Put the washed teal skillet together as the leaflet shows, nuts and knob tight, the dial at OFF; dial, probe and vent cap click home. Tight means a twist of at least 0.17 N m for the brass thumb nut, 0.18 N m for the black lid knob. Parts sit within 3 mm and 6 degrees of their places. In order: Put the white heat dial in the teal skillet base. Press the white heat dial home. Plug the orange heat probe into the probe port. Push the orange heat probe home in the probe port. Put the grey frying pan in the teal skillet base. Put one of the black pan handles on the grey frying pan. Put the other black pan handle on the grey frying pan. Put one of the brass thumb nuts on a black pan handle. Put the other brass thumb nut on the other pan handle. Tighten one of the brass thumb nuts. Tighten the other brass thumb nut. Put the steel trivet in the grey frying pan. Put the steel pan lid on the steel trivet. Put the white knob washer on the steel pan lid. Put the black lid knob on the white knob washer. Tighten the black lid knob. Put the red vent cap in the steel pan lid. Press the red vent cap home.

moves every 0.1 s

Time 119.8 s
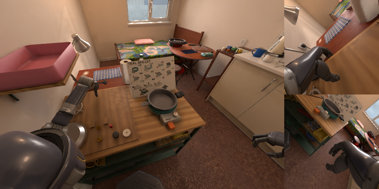C544 R640625283500600500447500585034t515522624i524571625m506571625r490540566l479539560e613602207 L405633398485598510526513404075t515499625i524408626m506409625r490459566l478461560e400604293

L457503505501498500500e494493499
L458503504e494492500
L460503502e495492500
L462502499501499499500e495493500
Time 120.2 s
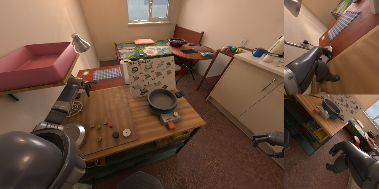C544 R640625283500600500447500585034t515522624i524571625m506571625r490540566l479539560e613601207 L386635401485598510528513405075t515499625i524408626m506409625r490459566l478461560e397600293

L464501497
L467501495
L470500493
L471500492
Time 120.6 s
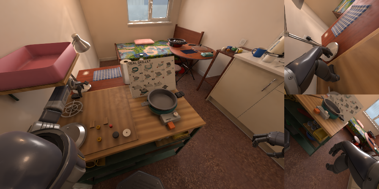C544 R640625283500600500447500585034t515522624i524571625m506571625r490540566l479539560e613602207 L370636399486599510529514405075t515499625i524408626m506409625r490459566l478461560e395598292

L472500492
L473500492
L476500493
L480500494
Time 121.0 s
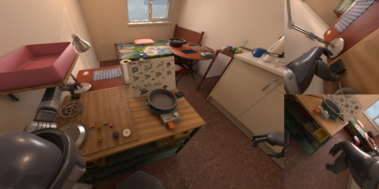C544 R640625283500600500447500585034t515522624i524571625m506571625r490540566l479539560e613602207 L359636397486599510529514405075t515499625i524408626m506409625r490459566l478461560e394596292

L488499496
hold
hold
hold
hold
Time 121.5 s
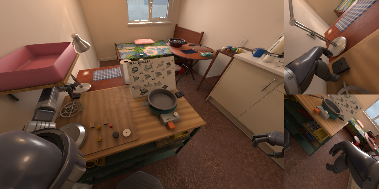C544 R640625283500600500447500585034t515522624i524571625m506571625r490540566l479539560e613601207 L355636396486599510529514405075t515499625i524408626m506409625r490459566l478461560e393595292

hold
L501499499
hold
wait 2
L503504499499500499500t500496500i500504500m500505500
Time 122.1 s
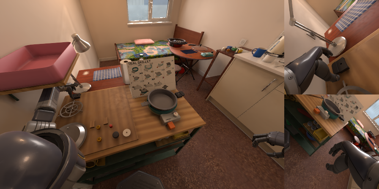C544 R640625283500600500447500585034t515522624i524571625m506571625r490540566l479539560e613602207 L355637396486599510529514405075t515499625i524408626m506409625r490459566l478461560e393595292

L505509499498501497500
L505511499t500496500i500504500m500505500
L503510499499501498500t500496500i500504500m500505500
L501508499t500496500i500504500m500505500
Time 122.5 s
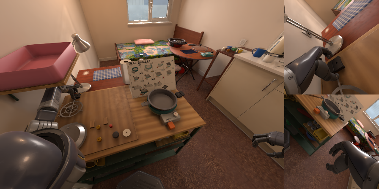C544 R640625283500600500447500585034t515522624i524571625m506571625r490540566l479539560e613602207 L357641396490599508528510405064t515493625i524414626m506415625r490459566l478461560e395596293

L500506499t500496500i500504500m500505500
L500504499t500496500i500504500m500505500
L500502499t500496500i500504500m500505500
Lt500496500i500505500m500505500
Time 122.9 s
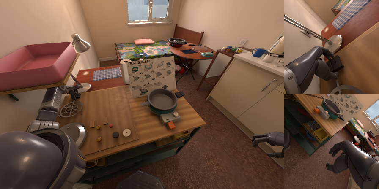C544 R640625283500600500447500585034t515522624i524571625m506571625r490540566l479539560e613602207 L357643396490599508528510405054t515489625i523419626m506422625r490459566l478461560e395597293

Lt500496500i500505500m500505500
Lt500496500i500505500m500505500
Lt500496500i500505500m500505500
Lt500501500i500505500m501500500
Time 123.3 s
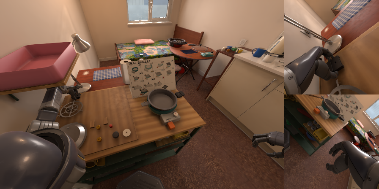C544 R640625283500600500447500585034t515522624i524571625m506571625r490540566l479539560e613602207 L357643396490599508528510405047t515486625i523424626m506426626r490459566l478461560e395597293

Li500506500m500499500
Lt500498500i500501500m500502500
L500498499t501485498i500505499m499507498r500500498l501500498
L501490499501500501500t502472494i499510497m499513496r500500497l501500497e496496497
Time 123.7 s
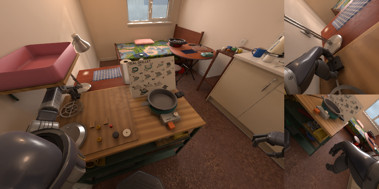C544 R640625283500600500447500585034t515522624i524571625m506571625r490540566l479539560e613602207 L357643396490599508528510405044t515486624i524427626m506427625r490460565l479461559e395597293

L504482500501500502500t503466491i498515496m499515494
L517482503501500502500t502468492m500515495r500500497l501500497
L532486507501500502500t502468492i499517496m500517495r500500497
L541492509501500502500i499517496l501499497
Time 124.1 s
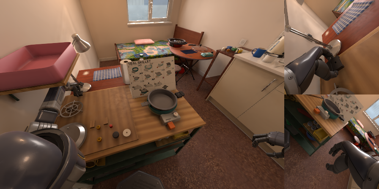C544 R640625283500600500447500585034t515522624i524571625m506571625r490540566l479539560e613602208 L364637397487599509528513405042t515484624i523427625m506427625r490460562l479461556e394597292

L545495509500500502500r500500497
L548495506500500502500e506506504
L550495503t502467491r500499497l500500498e505506503
L551494499500501500500e506507502
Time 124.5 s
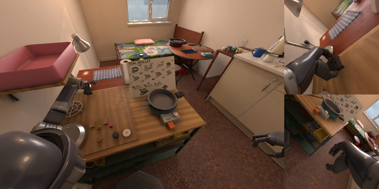C544 R640625283500600500447500585034t515522624i524571625m506571625r490540566l479539560e613602207 L385635400484598510527514405042t515485624i524427625m506428625r490460559l479460553e397600292

L553493495e508508503
L554492491500501500500r500499498l500499499e508508503
L553491488500502500500e508508503
L551490483499502499500e507507502
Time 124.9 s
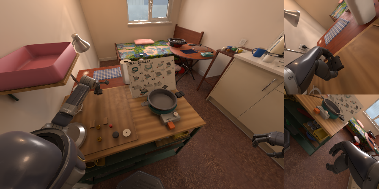C544 R640625283500600500447500585034t515522624i524571625m506571625r490540566l479539560e613601207 L408631397484598510525514404042t515484624i524427625m506427625r490458557l479459552e400604293

L548488478498502498500t503467491r499499499l500499499e505505501
L543486471497503497500e503505498
L539483465497504496500e501505495
L535482461497504496500e500505494
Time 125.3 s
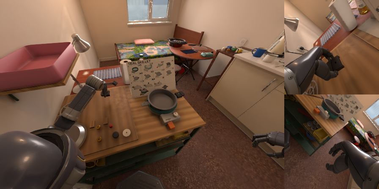C544 R640625283500600500447500585034t515522624i524571625m506571625r490540566l479539560e613602207 L430625382489599508521510403042t515484624i524427625m506427625r490458556l478458551e401607292

L533483459496505496500e500504495
L532482459496505495500e500502497
L531482459496505495500e501501500
L531482459496505496500e502500504
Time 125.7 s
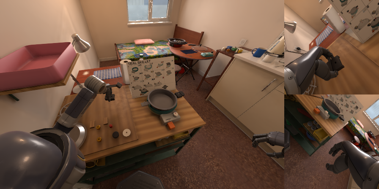C544 R640625283500600500447500585034t515522624i524571625m506571625r490540566l479539560e613602207 L444617365496600504515505401042t515484624i524427625m506427625r490458556l478458551e401608290

L530483461496505496500e503498507
L523487469497504497500
L516491479497503498500
L508495489
